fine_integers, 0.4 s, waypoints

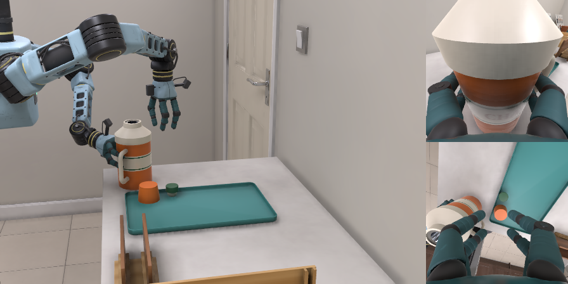R 478 -167 236, 0 1 -100, 18 -98 -1, 36, tips 19 -26 131, 19 26 131, -19 26 131, -19 -26 131. L 402 -37 97, 62 -75 -21, -77 -64 0, 105, tips 18 61 131, 19 -61 131, -19 -60 132, -19 60 132. Base. Camera 72 -1599 663, 35 88 -31, 93 -37 0
47829,-16667,23568,-31189,-2852,33,3627,1898,-2639,13072,1857,2608,13122,-1857,2587,13100,-1857,-2602,13070,40165,-3654,9692,19009,-8917,15348,10536,1826,6078,13115,1857,-6078,13124,-1857,-5989,13157,-1857,6008,13150,0,0,0

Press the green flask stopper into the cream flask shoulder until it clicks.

49154,-18995,7992,-31400,-1003,-37,3697,1894,-2663,13077,1857,2616,13091,-1857,2632,13108,-1857,-2651,13078,40186,-3672,9642,19011,-8891,15381,9043,1803,2981,13413,1957,-1278,13124,-1757,-984,13057,-1757,1215,13148,-7,6,-1
